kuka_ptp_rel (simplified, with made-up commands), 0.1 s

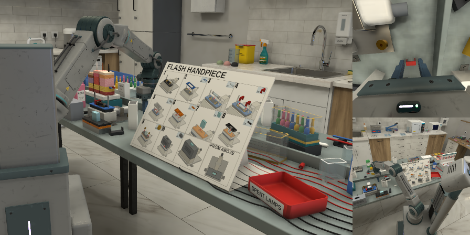R joints 48 41 1 74 -1 66 -67, 475 -444 22, 0 1 -100, 35 -94 -1, 37. Torso joints 401. Base. Camera -893 -50 384, 91 -34 -25, -34 -94 2

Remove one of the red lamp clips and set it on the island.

PTP_REL {A1 -0.08, A2 -0.04, A3 -0.06, A4 0.06, A5 -0.09, A6 -0.09, A7 0.07}
GRIP(40.3)
